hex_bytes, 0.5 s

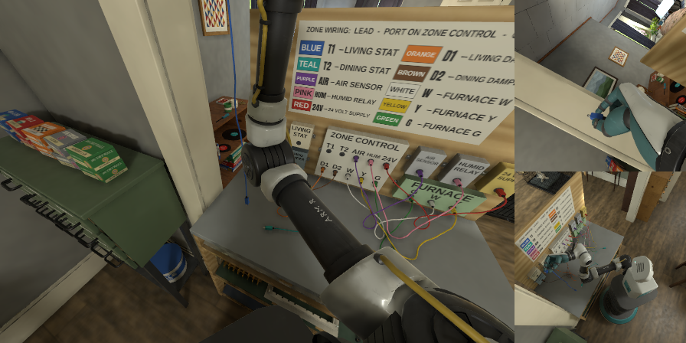R -81 -145 465, -95 -26 19, 21 -5 98, 2, tips 14 34 124, 16 57 126, 6 45 63, -10 43 56, -22 42 50. Base. Head -25 39. Camera 1473, 1 65 76, 100 -1 0

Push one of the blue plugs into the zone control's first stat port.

7FB7E77FD800800800FF0800800800800800800800800800800800800800800800800800800800800
